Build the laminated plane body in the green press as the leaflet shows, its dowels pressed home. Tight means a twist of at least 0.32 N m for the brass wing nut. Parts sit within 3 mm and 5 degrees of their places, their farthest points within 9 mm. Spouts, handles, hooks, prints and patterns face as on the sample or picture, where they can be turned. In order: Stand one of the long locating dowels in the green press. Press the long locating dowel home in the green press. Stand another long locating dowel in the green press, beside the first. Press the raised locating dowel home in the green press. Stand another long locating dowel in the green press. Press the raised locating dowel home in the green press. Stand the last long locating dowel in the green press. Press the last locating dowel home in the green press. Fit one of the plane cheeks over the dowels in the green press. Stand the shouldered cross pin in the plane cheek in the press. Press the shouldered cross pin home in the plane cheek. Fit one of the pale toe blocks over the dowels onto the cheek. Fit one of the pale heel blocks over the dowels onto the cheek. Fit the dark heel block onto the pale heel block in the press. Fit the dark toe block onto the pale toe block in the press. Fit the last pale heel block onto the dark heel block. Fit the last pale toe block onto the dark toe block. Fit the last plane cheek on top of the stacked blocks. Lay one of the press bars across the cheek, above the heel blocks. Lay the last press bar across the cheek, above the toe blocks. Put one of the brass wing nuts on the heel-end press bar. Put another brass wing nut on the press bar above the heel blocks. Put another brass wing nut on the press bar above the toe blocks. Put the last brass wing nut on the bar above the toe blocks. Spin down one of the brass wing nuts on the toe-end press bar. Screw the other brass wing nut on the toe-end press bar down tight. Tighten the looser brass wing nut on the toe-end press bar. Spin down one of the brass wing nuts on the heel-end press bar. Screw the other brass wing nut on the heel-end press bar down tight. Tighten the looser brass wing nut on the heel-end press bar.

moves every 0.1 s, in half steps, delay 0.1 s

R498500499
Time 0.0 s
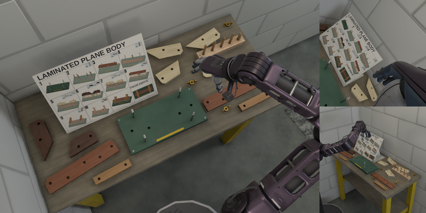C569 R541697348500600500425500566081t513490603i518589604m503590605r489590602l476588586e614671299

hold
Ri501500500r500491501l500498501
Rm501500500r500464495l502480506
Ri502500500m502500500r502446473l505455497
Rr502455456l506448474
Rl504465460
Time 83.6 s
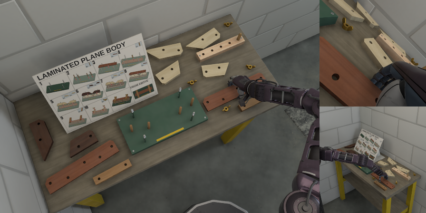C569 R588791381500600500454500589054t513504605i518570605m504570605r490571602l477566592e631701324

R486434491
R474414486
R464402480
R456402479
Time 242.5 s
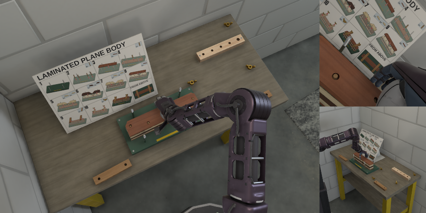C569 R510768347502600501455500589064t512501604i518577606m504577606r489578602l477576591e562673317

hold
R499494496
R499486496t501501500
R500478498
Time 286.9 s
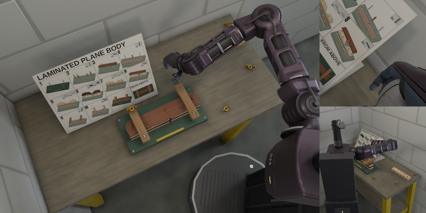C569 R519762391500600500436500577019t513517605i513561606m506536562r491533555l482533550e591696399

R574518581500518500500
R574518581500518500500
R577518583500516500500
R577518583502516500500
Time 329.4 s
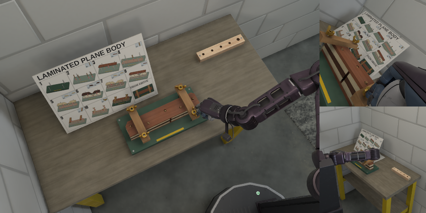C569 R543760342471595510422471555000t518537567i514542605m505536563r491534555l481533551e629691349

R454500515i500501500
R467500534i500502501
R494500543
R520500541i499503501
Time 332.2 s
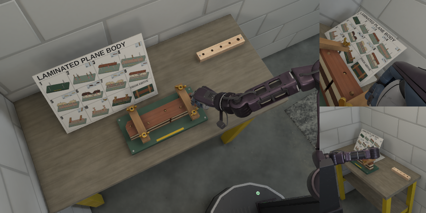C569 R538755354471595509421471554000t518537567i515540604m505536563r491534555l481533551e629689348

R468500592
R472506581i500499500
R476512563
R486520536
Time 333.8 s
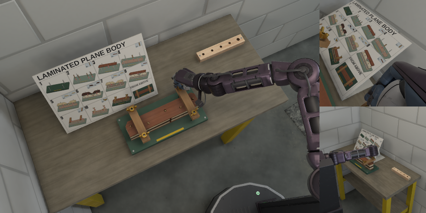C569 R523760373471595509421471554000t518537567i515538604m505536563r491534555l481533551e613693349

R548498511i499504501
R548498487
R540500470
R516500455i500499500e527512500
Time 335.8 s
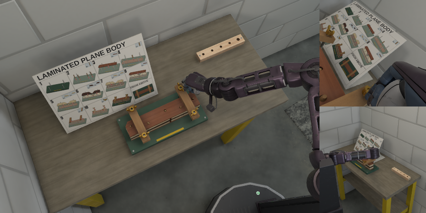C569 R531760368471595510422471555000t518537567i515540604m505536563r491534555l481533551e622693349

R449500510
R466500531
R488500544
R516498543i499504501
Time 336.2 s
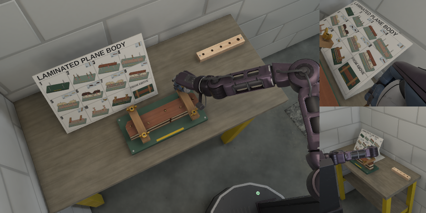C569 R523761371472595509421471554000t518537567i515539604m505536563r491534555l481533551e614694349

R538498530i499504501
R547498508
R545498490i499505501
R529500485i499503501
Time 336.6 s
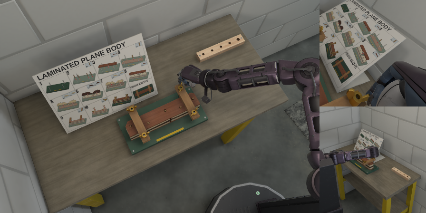C569 R529760376471595510421471554000t518537567i514545606m505536563r491534555l481533551e618693349

Ri500498500
hold
hold
Ri501494499
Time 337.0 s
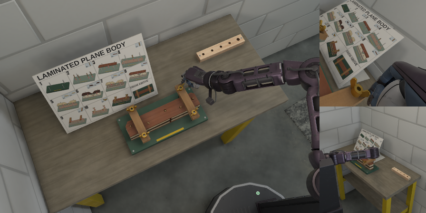C569 R532761375471595510421471555000t518537567i513549607m505536563r491534555l481533551e621693349

Ri501494498
R501500496i501493498
R502502491i501492498
R503504487i501492497
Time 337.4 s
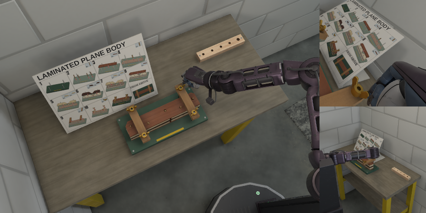C569 R532761375471595510421471555000t518537567i514543605m505536563r491534555l481533551e621693349

R505504486i501494498
R505502485i501494498
R503502485i501494498
R500502484
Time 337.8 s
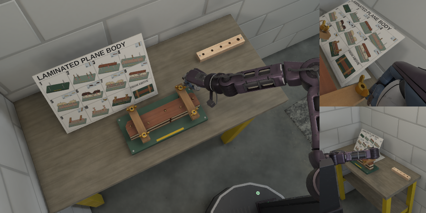C569 R533761373471595510421471555000t518537567i514540605m505536563r491534555l481533551e622693349

R498500482
R496500482
R494498485
R492498483
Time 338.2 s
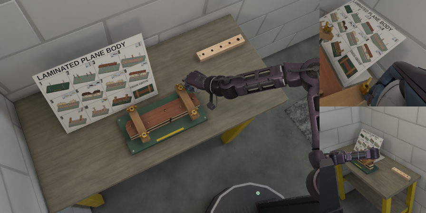C569 R533762370471595510422471555000t518537567i515538604m505536563r491534555l481533551e622693349

R490498484
R487500487
R485500489i500501500
R484500491
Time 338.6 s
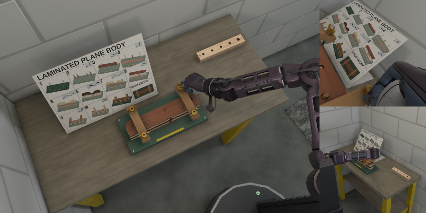C569 R532762368471595510421471555000t518537567i515536603m505536563r491534555l481533551e622694349

R484500493
R484500493i499503501
R485500495i499504502
R483500498i499505502
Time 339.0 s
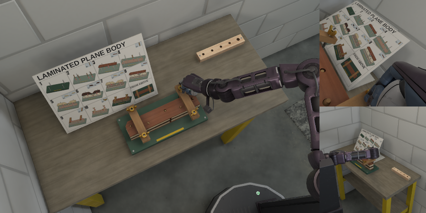C569 R529762367471595510421471555000t518536568i515536603m505536563r491534555l481533551e620694349

R484502500
R484502500i499504502
R484502502i499505502
R484502502
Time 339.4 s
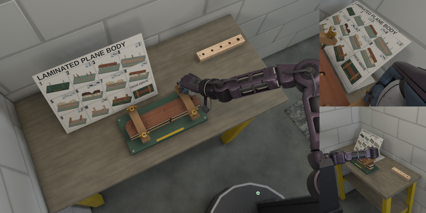C569 R527762368471595510421471555000t518537567i515534602m505536563r491534555l481533551e618694349

R484502504
R484502504i499507503
R485502506i498508503
R483502508i498509503
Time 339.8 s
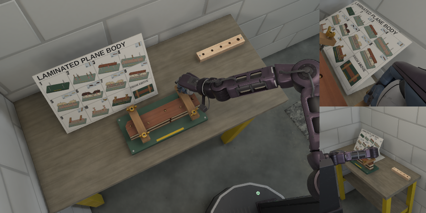C569 R526762368471595510421471555000t518537568i515534602m505536563r491534555l481533551e616695349

R486502509i498509503
R487502513i498511504
R489502515i498512504
R491502516i497514505
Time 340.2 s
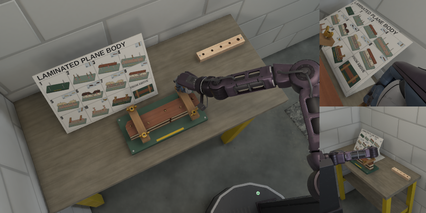C569 R524762370471595509421471554000t518536568i516532601m505536563r491534555l481533551e614695349

R494502518
R497502521
R496502501500500500500i496519507
Ri496521507
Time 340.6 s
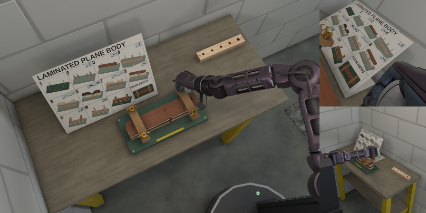C569 R524762370471595509421471554000t518536568i516530600m505536563r491534555l481533551e614695349

Ri496522507
Ri496524506
Ri496524506
Ri496525506
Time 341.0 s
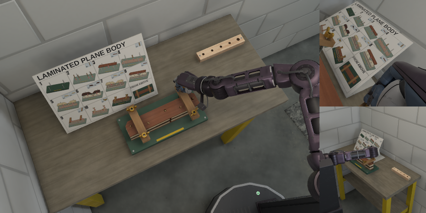C569 R524762369471595509421471554000t518537567i516534602m505536563r491534555l481533551e614695349

R494504510i496524505
R495504515i496525505
R498506525
R498506533i496526505
R501508541i495530506
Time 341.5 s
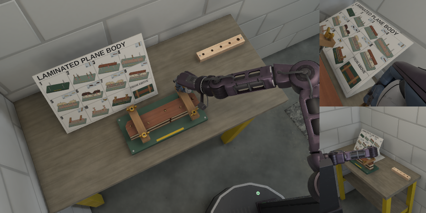C569 R524762370471595508420471553000t518537568i516533602m505536563r491534555l481533551e614695349

R501508541i495532506
Rt500501500i494534507
Ri494535507
Ri494537507
hold
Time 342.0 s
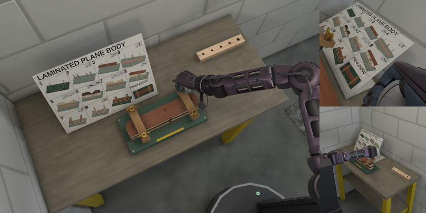C569 R524762370470595508420471552000t518536568i516530600m505536563r491534555l481533551e613695349

R506506534i494539507
R508504525
R511502514
R511500504i494537506
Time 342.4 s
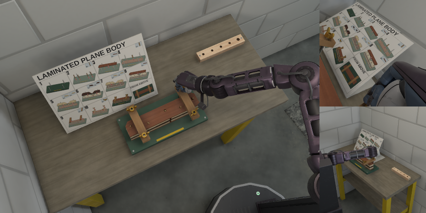C569 R524761369471595508420471553000t518537568i516534602m505536563r491534555l481533551e614695349

R509496496501504498500
R508494492502504500500i494532503
R506488492i495530502
R505472497i495528500
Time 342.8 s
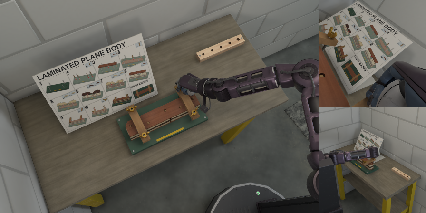C569 R527762367472595509421471554000t518537568i513547606m505536563r491534555l481533551e617694350

R510460491i496524500
R524464472i496520500
R539478448i499503500
R549488429i502483499
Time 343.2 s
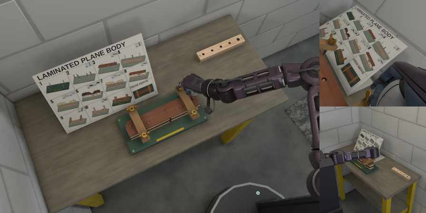C569 R530756363471595510421471554002t518537568i511567608m505537563r491534555l481533551e621692349

R548500431i503479498
R532518451i502483498
R514532474
R504536489i501493498
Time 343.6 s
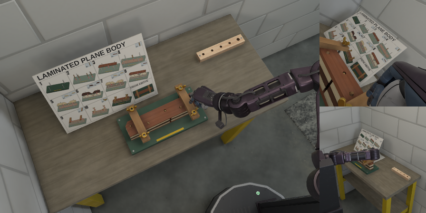C569 R538757352471595510422470554000t518537568i514545606m505536563r491534555l481533551e629692349

R507528494
R524514496
R535504490
R536498477e532502495
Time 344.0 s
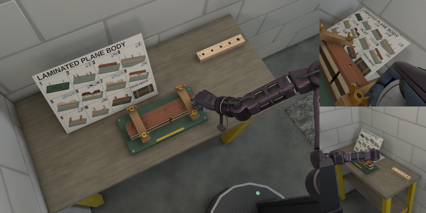C569 R541762351471595510421471554000t518537568i514540605m505536563r491534555l481533551e629693349

R526500471e524504496
R514500480
Ri501494498
Ri501492498
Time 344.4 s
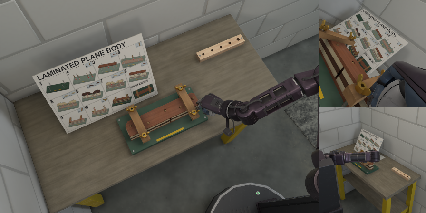C569 R546762348471595510422470555000t518537568i513547606m505536563r491534555l481533551e633694348

Ri501491497
Ri502490497
hold
R501500494i502489497
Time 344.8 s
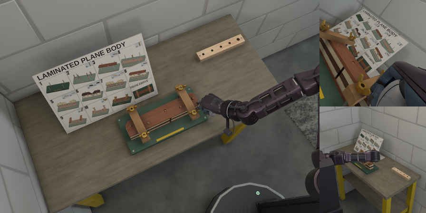C569 R546762347471595510422470555000t518537568i514545606m505536563r491534555l481533551e633694348

R499500488
R498500484
R498500482
R496500482
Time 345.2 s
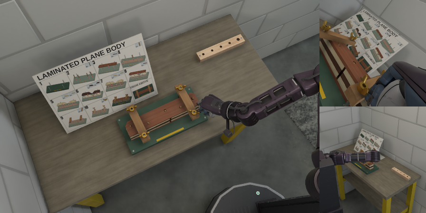C569 R546762346471595510422470555000t518537568i515539604m505536563r491534555l481533551e633694348

R494500481
R492500481
R490500482
R486500485i500496498
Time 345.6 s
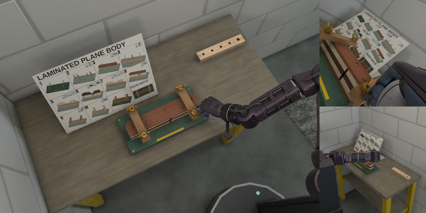C569 R545762344471595510422470555000t518537568i515536603m505536563r491534555l481533551e632694348

R483500488i500497499
R481500488i500498499
R481500490i500499500
R482502492i500501500
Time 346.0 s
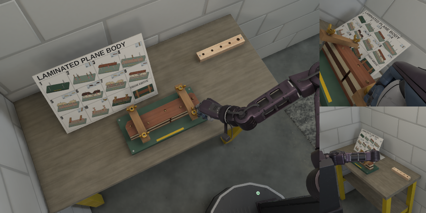C569 R543762343471595510422471555000t518536568i515535602m505536563r491534555l481533551e629695349

R480502494
R480502494i499503501
R481502496i499506503
R481502498i498508504
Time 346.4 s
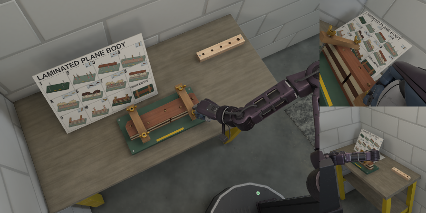C569 R541762342471595510422470555000t518537568i516530600m505536563r491534555l481533551e627695349

R480502501i498509504
R480504503i498511504
R481504505i497513504
R481502506i497513504
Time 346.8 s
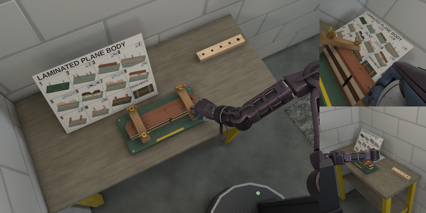C569 R539762342471595510421471554000t518536568i516533602m505536563r491534555l481533551e625695349

R481502508i497514504
R480502511i497515505
R479502515
R496502499500500500500i496519506
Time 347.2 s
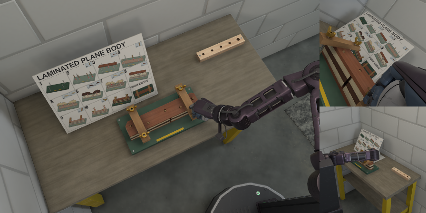C569 R538762343471595509421471554000t518535568i516530600m505536563r491534555l481533551e624695349

Ri496521507
Ri495522507
Ri496520505
Ri496521505
Ri496522505
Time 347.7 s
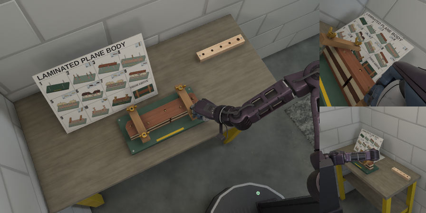C569 R539762342471595509421471554000t518536568i515535603m505536563r491534555l481533551e625695349

R487504507
R482506512i495523505
R478508520
R473508525i495526506
R473510525i495527507
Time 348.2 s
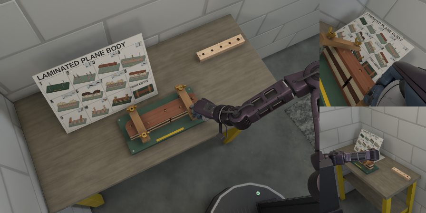C569 R538762343471595509421471554000t518536568i516531601m505536563r491534555l481533551e624695349

R475510524i494529508
hold
Ri493534510
Ri493536511
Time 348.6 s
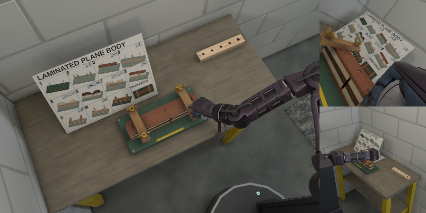C569 R538762344470595509421470553000t518536568i518525597m505536563r491534555l481533551e623695349

Ri492539511
R489508513
R496504507i492540511
R504502501i492540510
R509500496i493538508
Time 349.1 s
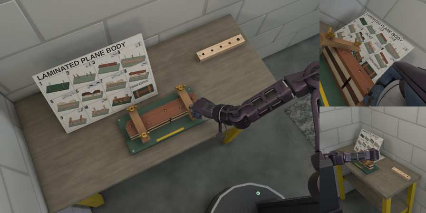C569 R539761343471595509421470554000t518536568i516531600m505536563r491534555l481533551e624695349

R511496495i493536506
R511494495
R508480500i495529502
R502464501502502500500i495528500
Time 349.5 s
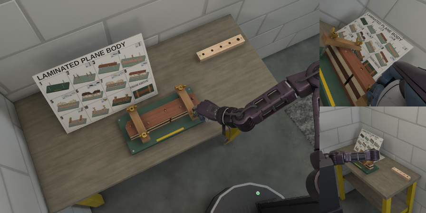C569 R542761341471595509421471554000t518537568i513547606m505536563r491534555l481533551e627695349

R474462496i496524500
R436472482i497517500
R409488472i502486499
R400494468i503480498
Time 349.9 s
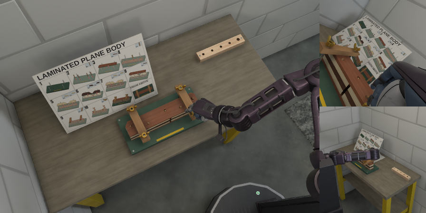C569 R535755339471595510421471554001t518537568i511566608m505537563r491534555l481533551e625694349

R398498466i503482498
R398498466i501491498
R398498466i501494498
R398498468
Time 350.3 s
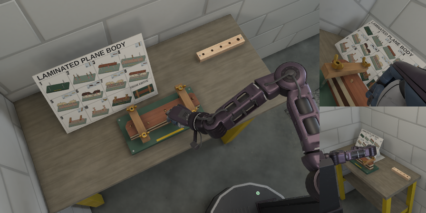C569 R514755333472595510421471554000t518537568i514544606m505536563r491534555l481533551e604697348

R407504470
R420510474i500498499
R451520483i500498500
R482526492
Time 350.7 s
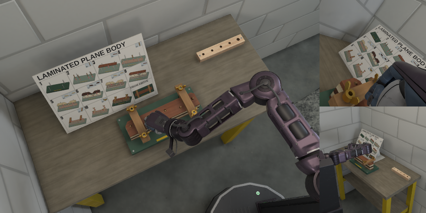C569 R496756328472595510421471554000t518537568i515539604m505536563r491534555l481533551e586701343

R514520491
R533508482i500501500
R527500467
R508500453i500499500e482498492
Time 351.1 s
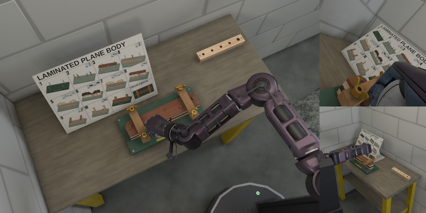C569 R498760325471595510421471554000t518537568i514541605m505536563r491534555l481533551e584702342

R481500455i500498500
R462498470
R453498491i500497499
R453498509
